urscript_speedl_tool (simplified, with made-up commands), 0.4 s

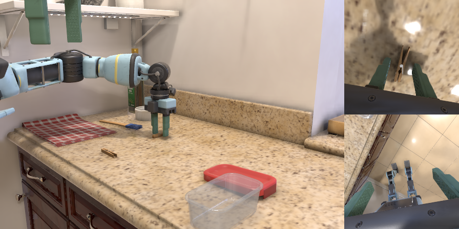R -149 -3 447, 0 100 0, -4 0 -100, 110. L -42 330 1108, 0 100 -1, 73 -1 -68, 41. Camera 347, 0 23 97, 100 0 0

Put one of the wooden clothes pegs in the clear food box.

right: speedl(in_tool([0.000, 0.000, 0.000, 0.00, 0.00, 0.00]), a=5)
right: rq_move(0)
left: speedl(in_tool([0.000, 0.000, 0.001, 0.00, 0.00, 0.02]), a=5)
left: rq_move(252)
